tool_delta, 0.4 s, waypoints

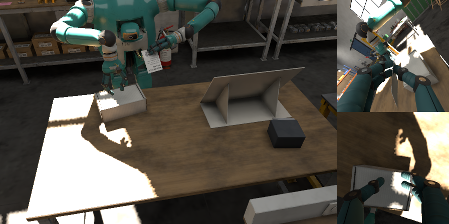R -243 732 995, 6 98 -20, -82 -6 -57, 35, tips 0 -27 145, 12 26 147, -12 26 147. L -89 639 1182, -79 16 -59, -26 78 57, 0, tips 0 8 145, 12 -5 145, -12 -5 147. Base. Camera 902, 0 66 75, 100 0 0

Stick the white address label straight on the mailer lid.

R500500499500500500501t500500500i500500500m500501500 L508521612497502497501t500491496i500508496m500508497 B500500500
